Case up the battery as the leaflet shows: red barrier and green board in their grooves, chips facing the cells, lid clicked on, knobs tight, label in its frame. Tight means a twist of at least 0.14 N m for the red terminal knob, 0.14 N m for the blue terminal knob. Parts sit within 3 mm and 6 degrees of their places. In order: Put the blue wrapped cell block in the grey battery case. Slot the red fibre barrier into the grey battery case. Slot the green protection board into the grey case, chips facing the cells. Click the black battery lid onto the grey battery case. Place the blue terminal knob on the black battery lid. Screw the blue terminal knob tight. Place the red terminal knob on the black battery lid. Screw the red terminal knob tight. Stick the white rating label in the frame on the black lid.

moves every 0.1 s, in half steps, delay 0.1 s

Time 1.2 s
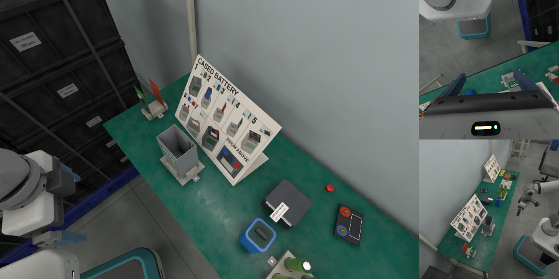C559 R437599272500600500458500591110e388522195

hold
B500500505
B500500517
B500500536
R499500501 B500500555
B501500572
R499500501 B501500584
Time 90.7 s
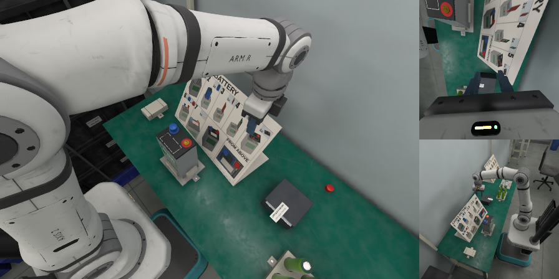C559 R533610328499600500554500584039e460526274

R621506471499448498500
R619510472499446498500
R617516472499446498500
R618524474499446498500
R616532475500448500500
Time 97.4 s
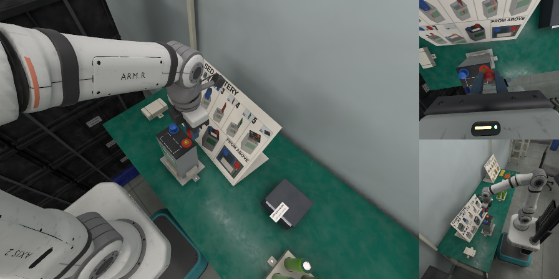C559 R485622330501600500564500423024e438522261

R492532502
hold
R500500500500500500500
hold
R501502502
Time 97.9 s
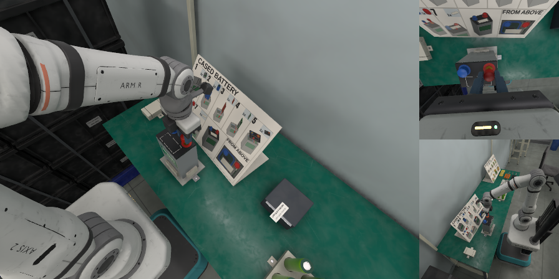C559 R481629330500600500569500427024e439522263

R501506502
R503510501
R503516501
R500518500
R500518500
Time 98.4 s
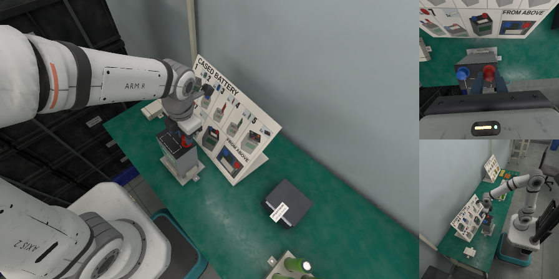C559 R481631331500600500569500427024e441522265

R500516500500508500500
R501510502500546500500
R501510502500586500500
R501510502500606500500
R501510502500610500500
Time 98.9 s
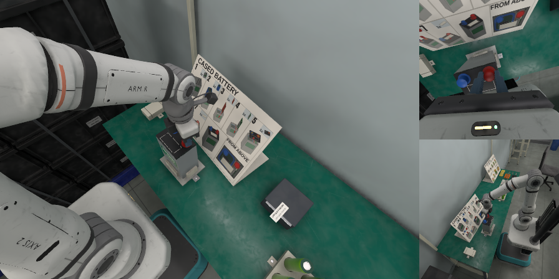C559 R481634331500600500541500409024e441522266

R501510502500610500500
R501510502500610500500
R501510502500610500500
R501510502500610500500
R501510502500610500500
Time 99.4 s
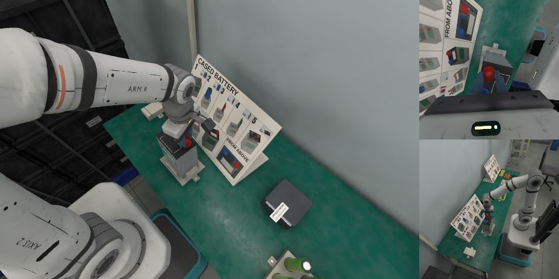C559 R481634331500600500443500418024e441522266

R501510502500610500500
R501510502500610500500
R501510502500610500500
R501510502500610500500
R502510504500610500500
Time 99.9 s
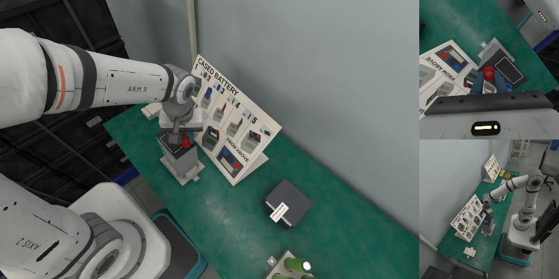C559 R481634331500600500400500506024e441522266

R502510504500610500500
R502510504500610500500
R501510502500610500500
R501510502500610500500
R502510504500610500500
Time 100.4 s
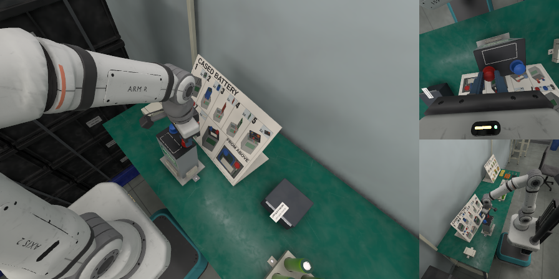C559 R481634331500600500453500589024e441522266

R501510502500610500500
R501508502500610500500
R503508501500610500500
R503508501500610500500
R503508501500610500500
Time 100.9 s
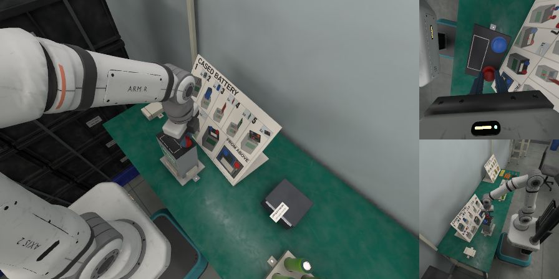C559 R481634331500600500552500586024e441522266

R503508501500610500500
R501508502500610500500
R501508502500610500500
R501508502500602500500
R501508502500564500500
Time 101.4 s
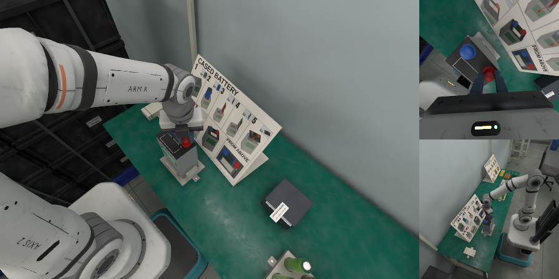C559 R481634331500600500600500500024e441522266

R501508502500524500500
hold
hold
R501508502500500500515
R501508502500500500509
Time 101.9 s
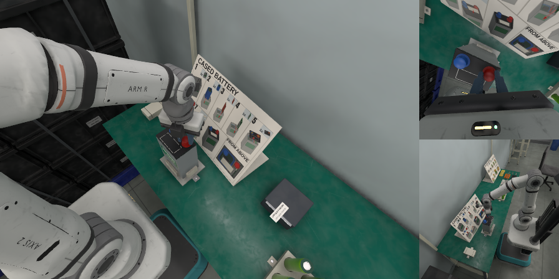C559 R481634331500600500596500472024e441522266

hold
hold
hold
hold
R500500500500494500500
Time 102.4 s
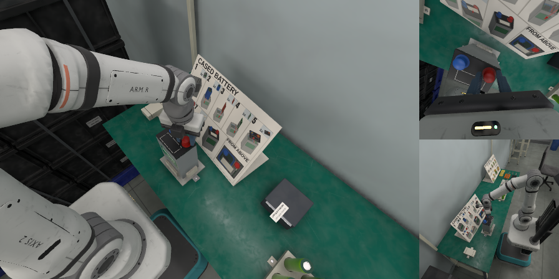C559 R481635331500600500596500472033e442522267

R499500498500456500500
R499498498500414500500
R500498500500394500500
R500498500500392500500
R500498500500392500500
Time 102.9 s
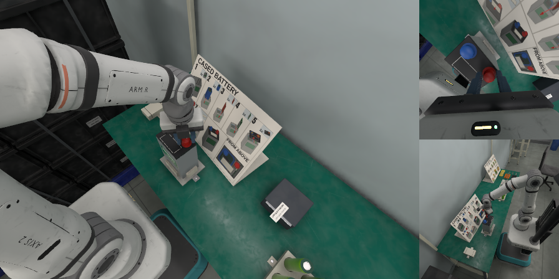C559 R481635331500600500597500525033e442522266

R499496498500392500500
R499496498500390500500
R500498500500390500500
R500500500498392501500
R500500500498392501500
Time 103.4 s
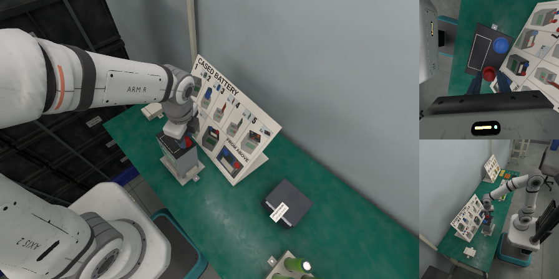C559 R481634331500600500528500596033e441522265

R500500500500392500500
R500500500500392500500
R500500500500392500500
R500500500500392500500
R500500500500392500500
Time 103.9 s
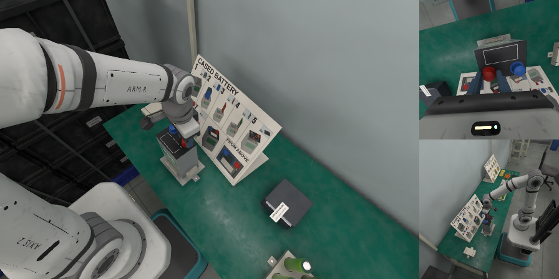C559 R481634331500600500433500574033e441522266

R500500500498390501500
R500500500498390501500
R500500500500392500500
R500498500500392500500
R500498500500392500500
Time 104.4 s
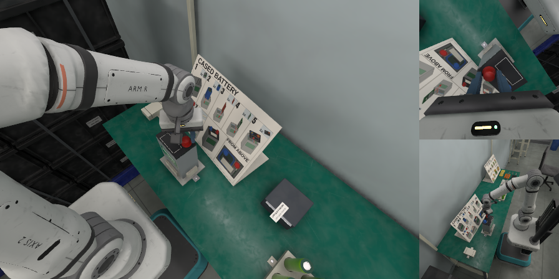C559 R481634331500600500402500481033e441522266

R500500500500392500500
R500500500500392500500
R500500500500392500500
R500500500500392500500
R500500500500390500500
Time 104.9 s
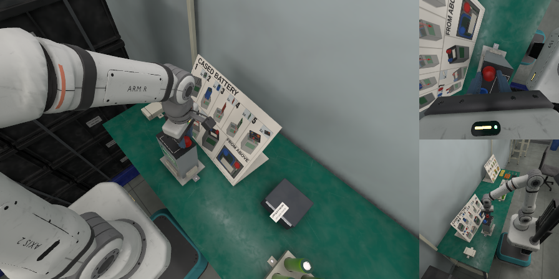C559 R481634331500600500466500406033e441522266

R500500500500390500500
R500500500500392500500
R500500500500400500500
R500500500500438500500
R500500500500478500500
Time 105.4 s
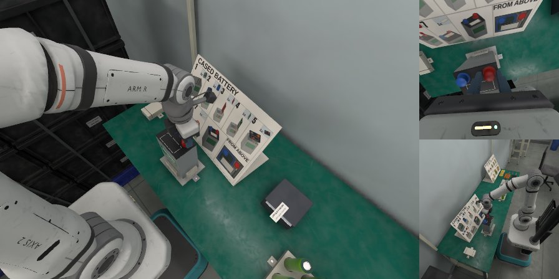C559 R481634331500600500561500421033e441522266

hold
hold
R499500498500500500467
hold
hold
hold
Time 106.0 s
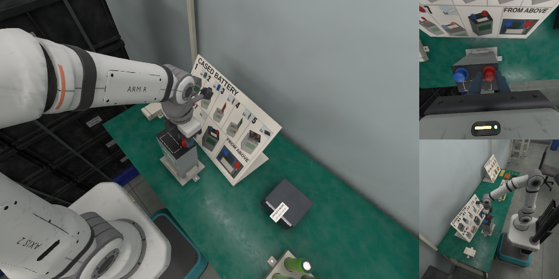C559 R481634331500600500569500428026e441522266

hold
hold
R500500500500508500500
R500500500500546500500
R500502500500586500500
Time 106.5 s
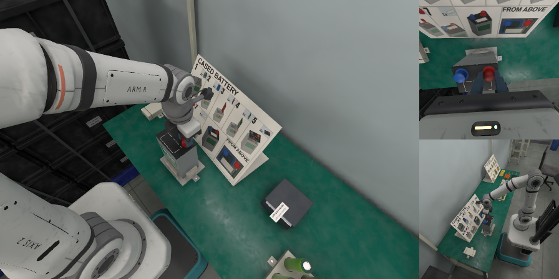C559 R481634330500600500564500423024e441522266

R500502500500604500500
R500504500500608500500
R500504500500610500500
R500506500500610500500
R500506500500608500500
